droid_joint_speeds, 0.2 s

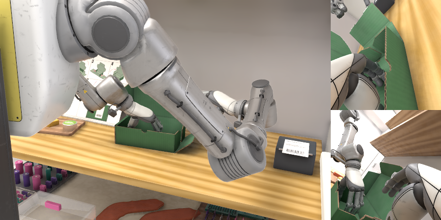R joints 13 38 11 84 115 -72 -73, 612 -352 138, 36 66 -66, 31 58 75, 80, tips 9 -7 134, 25 89 135, 6 91 135, -11 90 132. L joints 83 12 -122 72 12 -11 77, 640 -156 19, 26 3 -97, -26 96 -4, 67, tips 12 -9 134, 24 -93 136, 7 -92 135, -11 -93 132. Torso joints 830. Base. Camera -566 -444 540, 93 16 -31, 18 -98 3

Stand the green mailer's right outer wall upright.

[0.04, 0.12, 0.04, -0.19, 0.02, -0.16, -0.06, 0.28, 0.003, -0.040, -0.009, 0.002, 0.020, 0.002, 0.000, -0.001, 0.003, 0.000, 0.000, 0.000, 0.00, 0.00, 0.00, 0.00, 0.00, 0.00, 0.00, 0.38, 0.000, 0.000, 0.000, 0.001, 0.005, -0.002, 0.000, 0.000, 0.000, 0.000, 0.000, 0.000, -0.001, 0.000, 0.000, 0.00]
